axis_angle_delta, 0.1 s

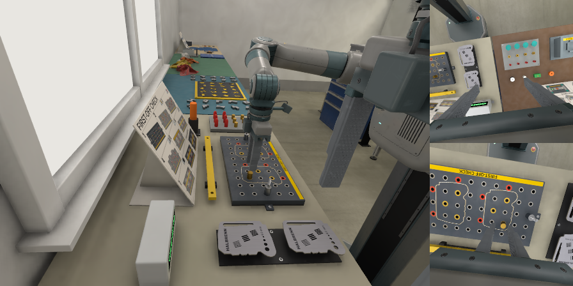R 553 -38 60, 0 0 -100, 0 100 0, 35. L 570 431 313, 0 0 -100, 0 100 0, 128. Base. Camera 746 581 485, -9 -87 -49, -100 7 6

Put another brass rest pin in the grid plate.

right position: -0.1 -4.7 2.8; rotation: -0.44 0.90 -0.05 0.2
left position: 0.0 0.0 0.0; rotation: 0.99 -0.11 0.00 0.1
base: 0.0 0.0 0.0
